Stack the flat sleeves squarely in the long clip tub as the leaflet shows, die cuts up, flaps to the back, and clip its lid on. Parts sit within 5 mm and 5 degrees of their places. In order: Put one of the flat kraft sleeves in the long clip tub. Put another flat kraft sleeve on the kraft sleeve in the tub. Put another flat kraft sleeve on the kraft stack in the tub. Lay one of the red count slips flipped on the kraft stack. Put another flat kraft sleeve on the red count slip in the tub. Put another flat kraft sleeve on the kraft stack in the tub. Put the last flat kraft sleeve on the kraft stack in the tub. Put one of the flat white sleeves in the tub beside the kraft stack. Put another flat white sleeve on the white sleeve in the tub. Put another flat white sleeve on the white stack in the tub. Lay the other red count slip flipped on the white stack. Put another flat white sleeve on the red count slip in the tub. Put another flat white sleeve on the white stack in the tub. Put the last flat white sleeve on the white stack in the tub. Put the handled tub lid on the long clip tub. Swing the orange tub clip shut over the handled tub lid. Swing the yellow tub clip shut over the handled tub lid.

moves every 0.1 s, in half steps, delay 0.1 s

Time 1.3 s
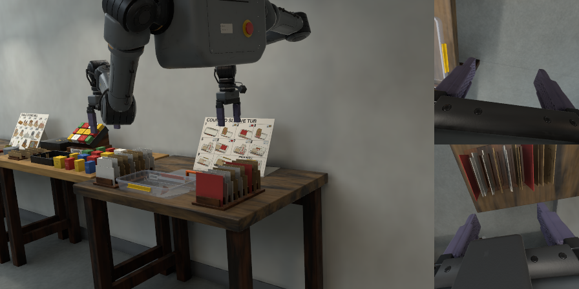C511 R507567716500600500560500580094e575477707 L394559667500600500440500420094e427532588

R500460500e500460500 L500462500e500460500
R500460500e500460500 L500460500e500460500
R500460500e500460500 L500460500e500460500
R500464500e498458501 L500464500e500460500
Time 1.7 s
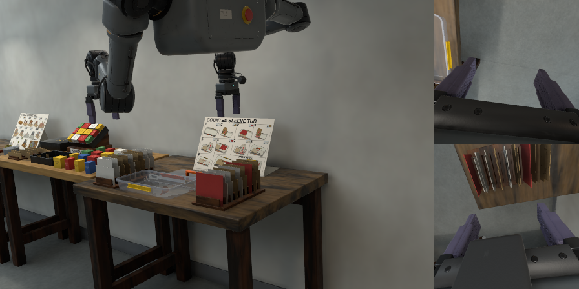C511 R507558716500600500560500580094e575468707 L394550667500600500440500420094e427523588

R500474500e494448507 L500472500e503462497
R500486500e495464504 L500486500e503478497
Re498492501
hold
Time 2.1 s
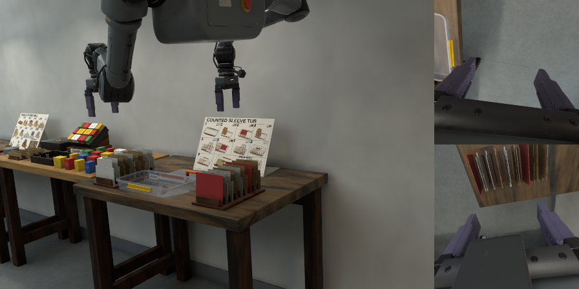C511 R507553716501600500560500580094e575458708 L394545668500600500440500420094e428515588

R498498501
L500498500
hold
B500500498
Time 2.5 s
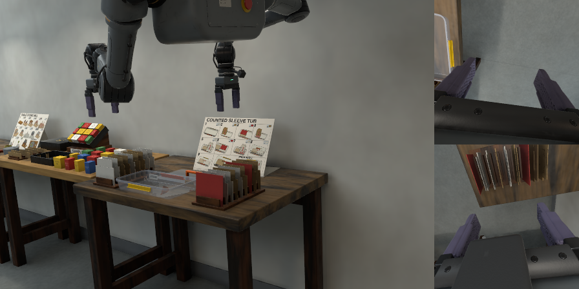C511 R507553716500600500560500580094e575459708 L394545667500600500440500420094e428515588

B500500494
B501500488
B502500481
B502500475
